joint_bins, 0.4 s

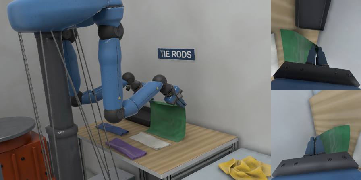R joints -5 -11 122 -4 -68 -85, 511 -193 1067, 69 0 -72, -72 0 -69, 7. L joints -26 -6 116 -19 -71 -64, 511 77 1057, 69 0 -73, 73 0 69, 10. Torso joints 846. Base. Camera -685 -1379 1544, 58 78 -22, 79 -61 -9

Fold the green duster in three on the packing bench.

130 148 94 130 131 126 12 138 145 97 138 134 121 13 128 128 128 128
